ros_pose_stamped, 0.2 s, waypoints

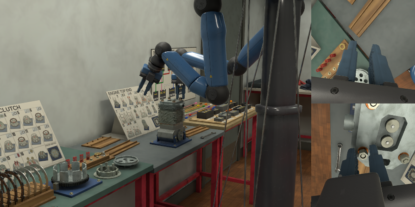R 544 98 1032, 0 0 -100, 57 82 0, 21. L 364 390 1101, 44 27 -85, -28 -86 -42, 22. Base. Camera -1344 1064 1349, 90 -39 -17, -40 -92 0
right_pose: {position: {x: 0.5436, y: 0.0981, z: 1.0317}, orientation: {x: 0.301, y: 0.953, z: 0.001, w: 0.001}}
right_gripper: {position: 0.0213}
left_pose: {position: {x: 0.3637, y: 0.3897, z: 1.1013}, orientation: {x: -0.945, y: 0.185, z: -0.199, w: 0.183}}
left_gripper: {position: 0.0223}
base: {forward: 0.0000, left: 0.0000, turn_left: 0.000}

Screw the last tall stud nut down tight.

right_pose: {position: {x: 0.5438, y: 0.0984, z: 1.0314}, orientation: {x: 0.066, y: 0.998, z: 0.001, w: 0.003}}
base: {forward: 0.0001, left: 0.0000, turn_left: 0.000}
